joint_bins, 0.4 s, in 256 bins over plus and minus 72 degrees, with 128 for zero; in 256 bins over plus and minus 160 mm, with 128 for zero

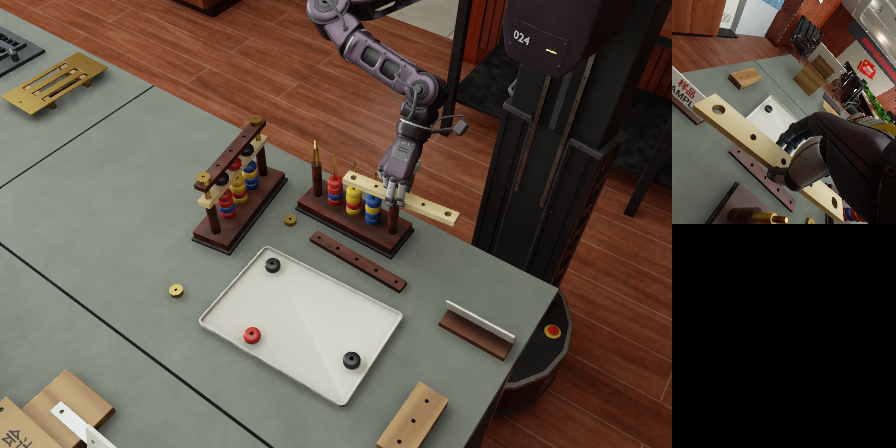R joints 64 42 -99 131 21 -77 84, 400 -54 198, 0 0 -100, 97 26 0, 22, tips 13 21 104, 21 56 105, 5 56 105, -9 35 47, -18 34 43. Torso joints 820. Base. Camera 1062 458 1061, -46 -48 -75, -72 70 -1

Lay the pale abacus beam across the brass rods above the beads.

132 162 130 139 135 143 116 24 128 128 128 128 128 128 128 128 128 128 128 128 128 128 128 128 128 128 128
